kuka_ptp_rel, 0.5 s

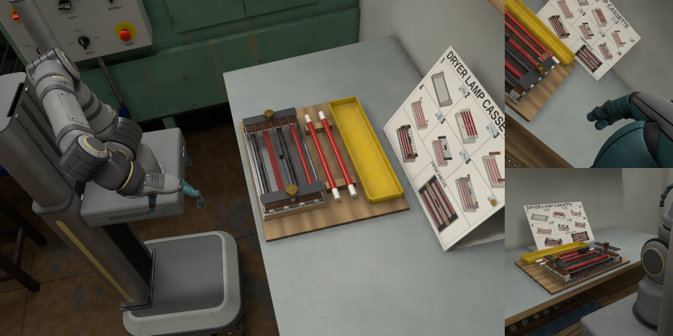R joints 8 -13 -58 99 23 73 -71, 245 -296 285, 0 0 -100, 100 0 0, 81, tips 13 -10 103, 20 88 104, 5 89 105. Torso joints 521. Base. Camera 460 -816 1009, -6 63 -78, 99 -8 -13

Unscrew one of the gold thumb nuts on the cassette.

PTP_REL {A1 17.34, A2 -2.95, A3 40.46, A4 6.88, A5 -27.21, A6 -16.88, A7 68.48}
GRIP(42.3)
SET_thumb({thumb_x 0.2, thumb_y 20.3, thumb_z 0.8})
SET_index({index_x -0.1, index_y -18.3, index_z 0.7})
SET_middle({middle_x -0.1, middle_y -20.7, middle_z 0.0})
